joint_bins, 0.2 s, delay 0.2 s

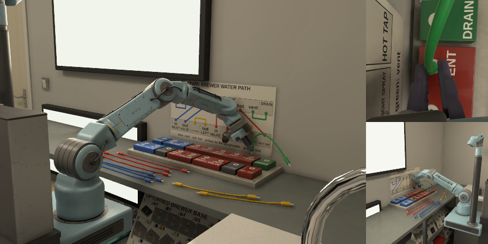R joints -1 61 -32 56 -25 60 57, 743 -254 90, 12 -60 -79, -98 -18 -1, 12. Torso joints 539. Base. Camera -575 -856 474, 79 58 -19, 59 -81 2

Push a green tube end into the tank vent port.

128 130 128 127 128 128 129 1 128 128 128 128
